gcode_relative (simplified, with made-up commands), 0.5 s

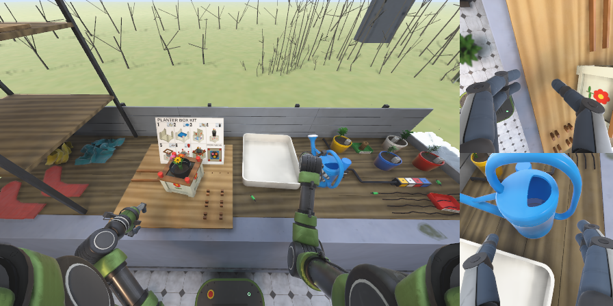R 629 -462 155, 19 -68 -71, -97 -25 -2, 126, tips 0 -73 146, 12 72 147, -12 72 147. L 371 389 125, 37 18 -91, 90 -30 31, 50, tips 0 34 146, 12 -33 147, -12 -33 146. Base. Head 0 46. Camera 113 0 798, 70 0 -72, 0 -100 0

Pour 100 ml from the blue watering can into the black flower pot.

T1 G91 G1 X8.0 Y-1.7 Z-24.6 A-19.6 B-4.3 C1.5 S126.1
T1 M100 (thumb) 0.0 -3.0 -0.1
T1 M100 (middle) 0.0 1.4 -0.3
T2 G91 G1 X0.0 Y0.0 Z0.0 A0.0 B0.0 C0.0 S50.1
